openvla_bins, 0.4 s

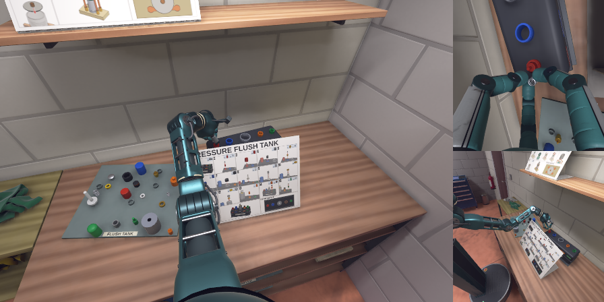R -54 -57 842, 24 35 91, -44 87 -22, 8, tips 0 -9 150, 13 8 152, -11 6 152. Base. Camera 751, 0 -71 -70

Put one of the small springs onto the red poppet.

132 124 136 128 128 128 0 128 128 128 128 128 128 128 128 128 128 128 128
